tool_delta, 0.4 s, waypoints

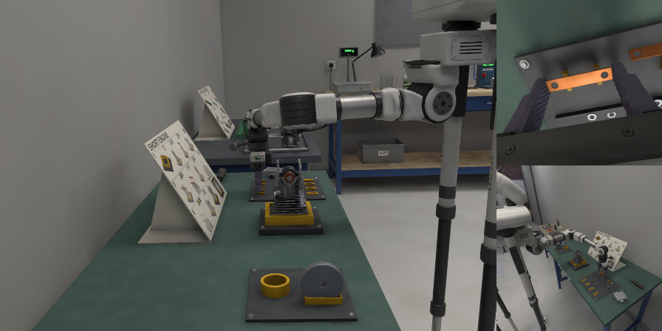R 18 432 1501, -1 100 1, 5 -1 100, 67. Base. Camera 1290, -1 23 97, 100 4 0

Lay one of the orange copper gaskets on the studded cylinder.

R475390389500500500497 B500500500
